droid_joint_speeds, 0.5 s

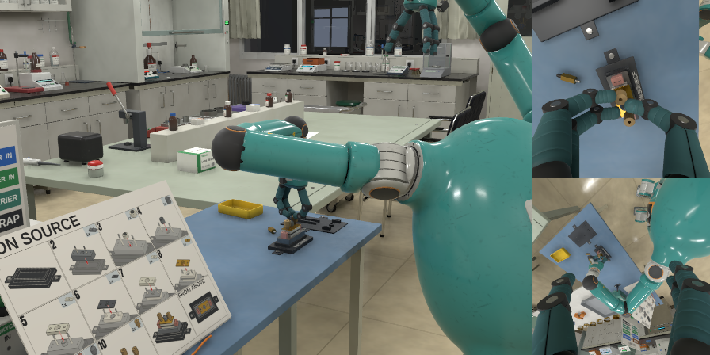R joints 163 35 -51 68 132 -115 -91, 283 64 507, -3 26 -97, -99 -15 -1, 126, tips 0 -75 146, 12 74 147, -12 74 147. L joints 82 97 -48 127 -81 88 -109, 406 313 68, 0 0 -100, -95 -31 0, 6, tips 0 13 130, 12 -14 131, -12 -8 129. Torso joints 368. Base. Camera -1019 911 567, 91 -33 -24, -35 -94 -1

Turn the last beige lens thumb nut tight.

[0.00, 0.00, 0.00, 0.00, 0.00, 0.00, 0.00, 0.00, 0.000, 0.000, 0.000, 0.000, 0.000, 0.000, 0.000, 0.000, 0.000, -0.07, -0.04, 0.10, -0.03, -0.02, 0.04, -1.71, 1.00, 0.000, 0.000, 0.000, 0.000, 0.001, -0.002, 0.000, 0.000, 0.000, 0.000, 0.000, 0.000, 0.000]
